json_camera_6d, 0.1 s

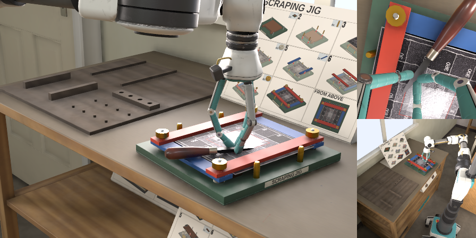R 113 54 1139, -3 93 35, -38 -34 86, 6, tips 0 -12 199, 2 6 198, -8 6 199. Base. Camera 508, 0 -93 -36
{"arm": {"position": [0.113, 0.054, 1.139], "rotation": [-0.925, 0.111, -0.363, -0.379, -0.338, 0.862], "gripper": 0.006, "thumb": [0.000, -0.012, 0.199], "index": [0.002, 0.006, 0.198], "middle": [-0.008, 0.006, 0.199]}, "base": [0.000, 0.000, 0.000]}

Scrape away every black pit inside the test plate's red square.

{"arm": {"position": [0.113, 0.058, 1.139], "rotation": [-0.925, 0.105, -0.364, -0.378, -0.333, 0.864], "gripper": 0.000, "thumb": [0.000, -0.006, 0.198], "index": [-0.003, -0.001, 0.196], "middle": [-0.002, 0.002, 0.197]}, "base": [0.000, 0.000, 0.000]}
